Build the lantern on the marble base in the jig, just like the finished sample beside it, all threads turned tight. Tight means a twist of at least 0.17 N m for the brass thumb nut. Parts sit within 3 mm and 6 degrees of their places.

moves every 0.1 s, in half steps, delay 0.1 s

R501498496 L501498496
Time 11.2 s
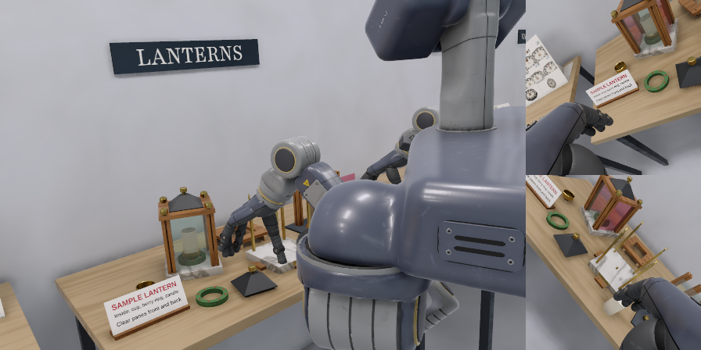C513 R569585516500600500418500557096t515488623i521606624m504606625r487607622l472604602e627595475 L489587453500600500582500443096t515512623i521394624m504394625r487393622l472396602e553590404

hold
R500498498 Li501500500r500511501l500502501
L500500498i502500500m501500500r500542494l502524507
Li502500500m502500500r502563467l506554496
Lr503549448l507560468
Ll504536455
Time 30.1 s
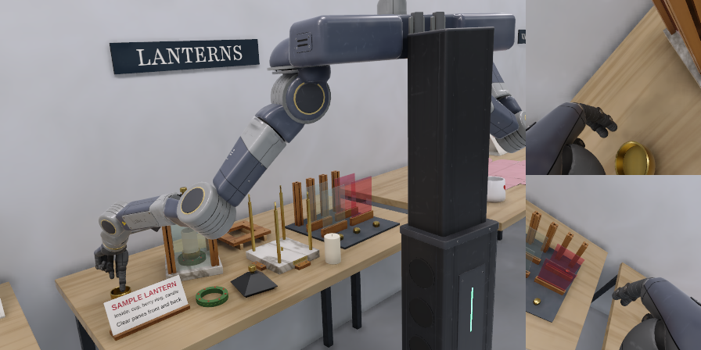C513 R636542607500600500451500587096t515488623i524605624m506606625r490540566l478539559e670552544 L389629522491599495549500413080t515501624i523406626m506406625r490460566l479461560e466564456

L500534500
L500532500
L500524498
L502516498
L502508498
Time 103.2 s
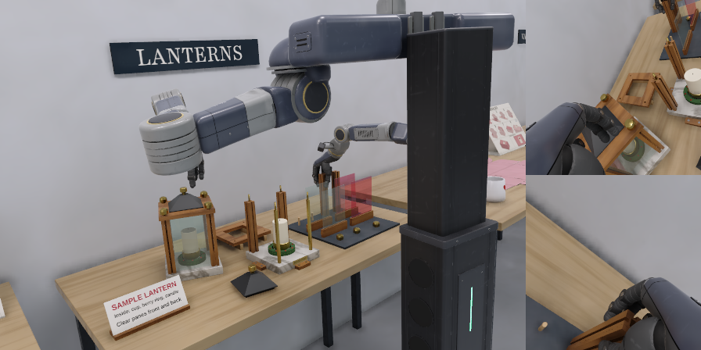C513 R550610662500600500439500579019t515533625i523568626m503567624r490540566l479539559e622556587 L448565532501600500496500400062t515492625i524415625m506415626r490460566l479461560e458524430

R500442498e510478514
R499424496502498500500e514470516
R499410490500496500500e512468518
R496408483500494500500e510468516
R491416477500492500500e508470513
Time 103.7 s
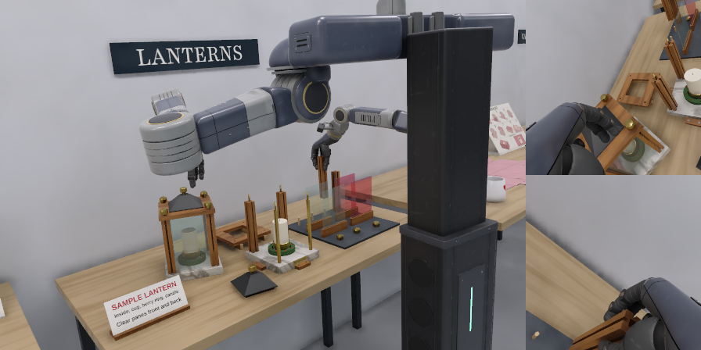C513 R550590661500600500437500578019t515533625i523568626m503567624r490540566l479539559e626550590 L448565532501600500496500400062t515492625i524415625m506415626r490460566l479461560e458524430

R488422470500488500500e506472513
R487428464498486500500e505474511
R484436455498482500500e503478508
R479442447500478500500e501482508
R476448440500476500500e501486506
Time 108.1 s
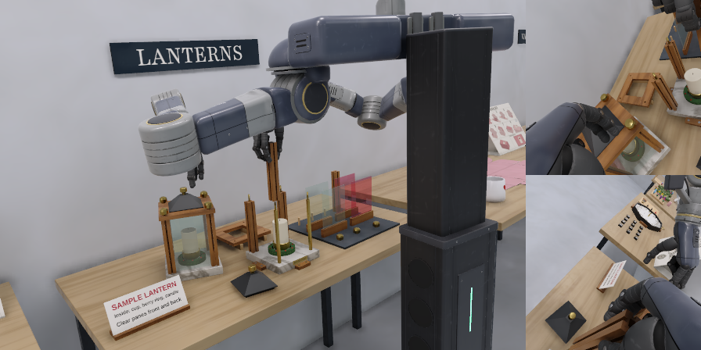C513 R501557552503600498424501435019t515533625i523568626m503567624r490540566l479539559e585537594 L448565532501600500496500400062t515492625i524415625m506415626r490460566l479461560e458524431

R504500499
R505502497
R504504499
R504506499
R504508499
R504508499e504500501
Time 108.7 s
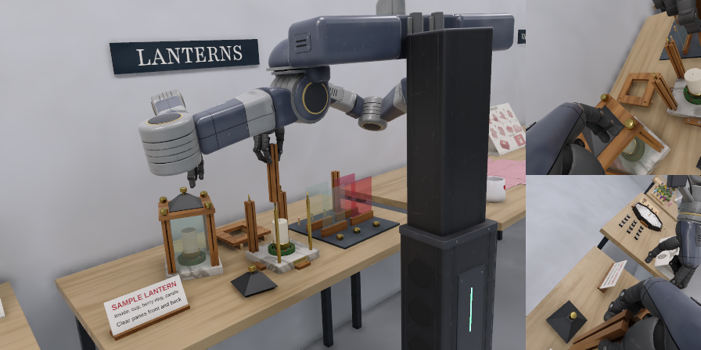C513 R502558551503600498424501435019t515533625i523568626m503567624r490540566l479539559e585538594 L448565532501600500496500400062t515492625i524415625m506415626r490460566l479461560e458524431

R502510500e504500501
R502510500
R504508501
R504508499
R502508498
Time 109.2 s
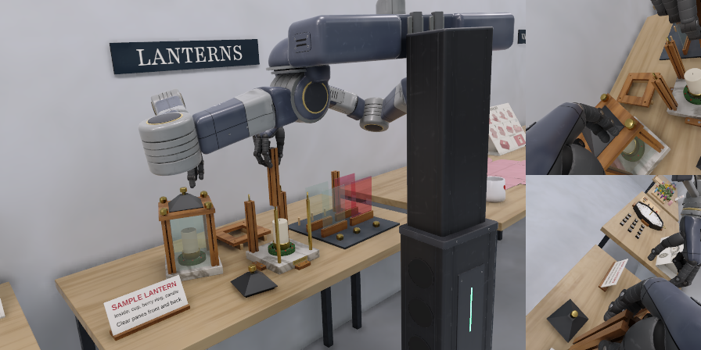C513 R502561552503600498424501435019t515533625i523568626m503567624r490540566l479539559e586539594 L448565532501600500496500400062t515492625i524415625m506415626r490460566l479461560e458524430

R502508498
R504508499
R504508499
R504508499
R502510500
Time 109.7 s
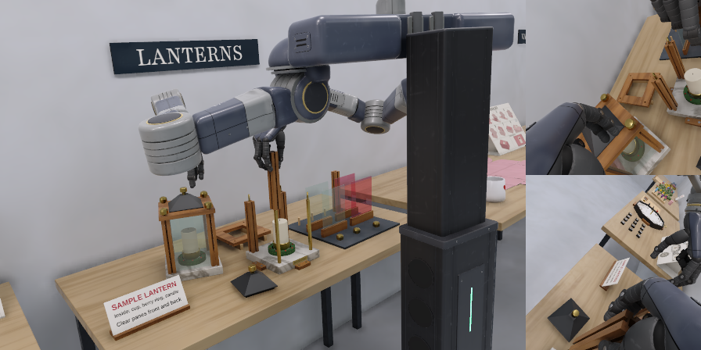C513 R502564552503600498424501435019t515533625i523568626m503567624r490540566l479539559e587540593 L448565532501600500496500400062t515492625i524415625m506415626r490460566l479461560e458524430

R502508500
R504508499
R504506499
hold
hold
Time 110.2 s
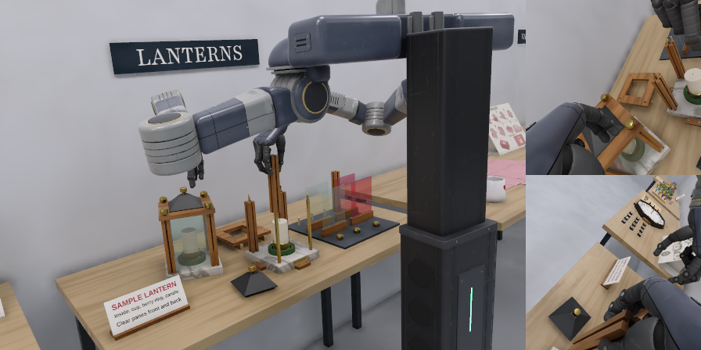C513 R502566552503600498424501435019t515533625i523568626m503567624r490540566l479539559e587542593 L448565532501600500496500400062t515492625i524415625m506415626r490460566l479461560e458524430

hold
R502524498
R502552498500498500500
R502572500e512532487
R502580500e514532488
R502578498500500500500
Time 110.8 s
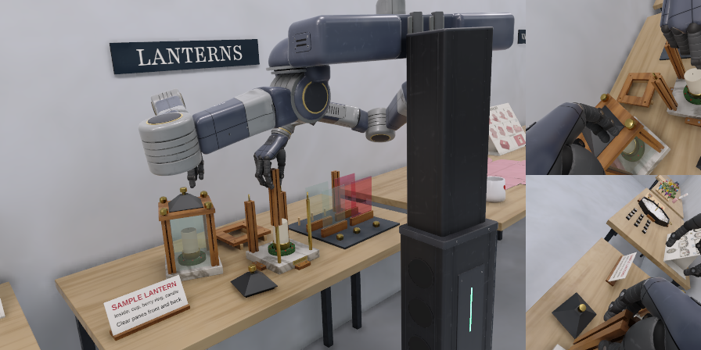C513 R502579552503600498425501434019t515533625i523568626m503567624r490540566l479539559e589547591 L448565532501600500496500400062t515492625i524415625m506415626r490460566l479461560e458524431

R504570499
R504562501
R502556498
R502550498
R504544499
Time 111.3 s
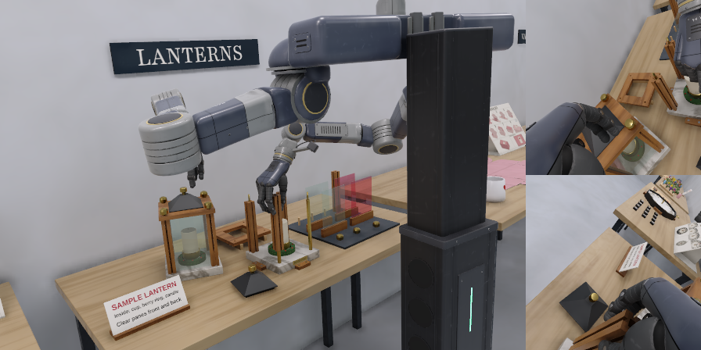C513 R501597552504600498425501434019t515533625i523568626m503567624r490540566l479539559e592556586 L448565532501600500496500400062t515492625i524415625m506415626r490460566l479461560e458524431

R504536499e503508492
R502530498
R502522498
R504516499
R504508499
